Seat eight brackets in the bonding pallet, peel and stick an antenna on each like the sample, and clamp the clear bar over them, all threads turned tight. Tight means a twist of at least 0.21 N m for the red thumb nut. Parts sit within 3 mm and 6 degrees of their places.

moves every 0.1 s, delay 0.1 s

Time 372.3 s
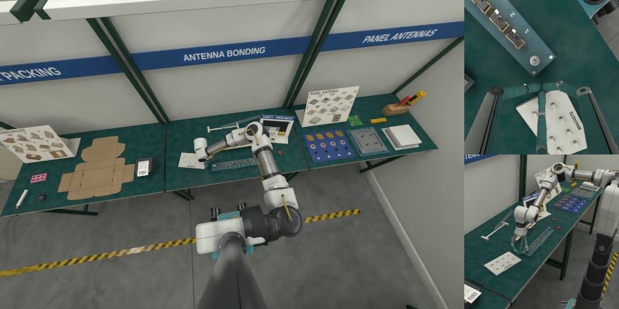C566 R454779359500600500413500451005t500491699i508504699m493505699e531657345

R500515517501483500500
R500513508
hold
hold
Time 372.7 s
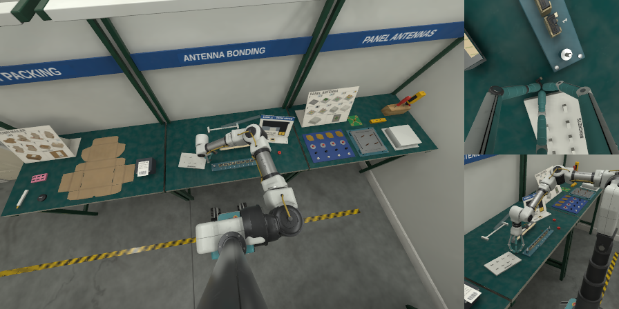C566 R455784367500600500426500433005t500491699i508504699m493505699e530661345

hold
hold
R501500498500512500500
R503500498500525500500
R504501498500535500500e501501501
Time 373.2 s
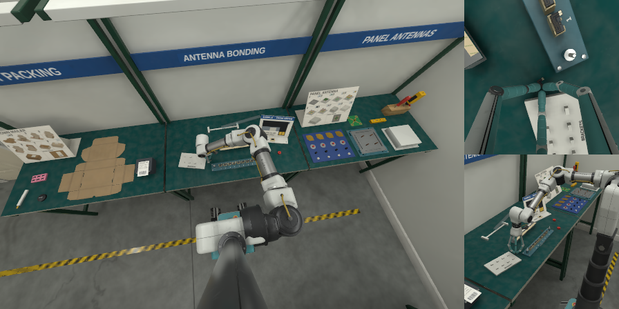C566 R455784367500600500425500433005t500491699i508504699m493505699e530662345

R505501498500539500500e502499501
R504501498500538500500e500500501
R504501498500535500500e502501501
R503502499500525500500e502501500
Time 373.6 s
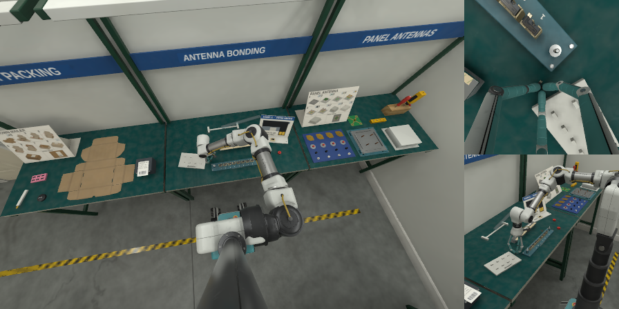C566 R456785367500600500406500467005t500491699i508504699m493505699e531661345

R502504499
R500504499
R499505498
R498503495500497500500
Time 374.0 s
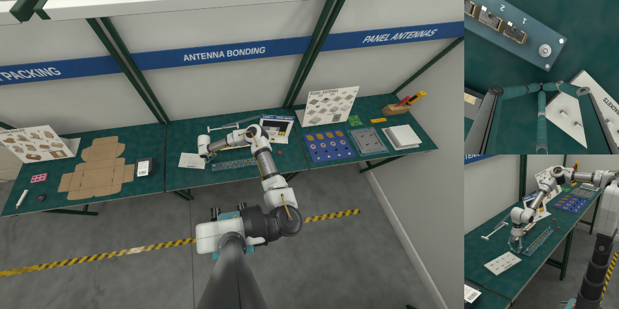C566 R457786367500600500401500488005t500491699i508504699m493505699e531661345

R497501492500494500500
R496501489500491500500
R495501488500490500500
R495501487499491500500t500501500i499500500
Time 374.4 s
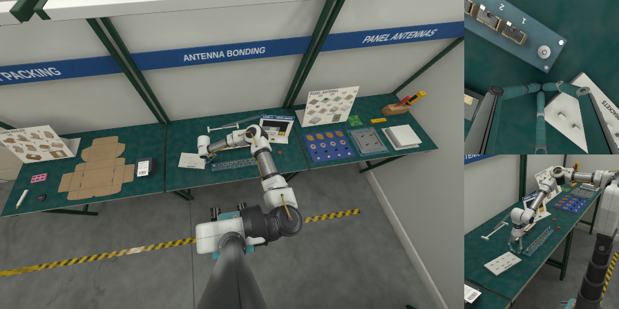C566 R457786366500600501401500484007t500491699i508504699m489503699e531662345

R494502485499492500500t500506498i494497498m510499497
R493502484499494500500t500508497i492495497m514499496
R493502484t500507497i493496497m513498496
R495500487t500503500i496498499m505499499
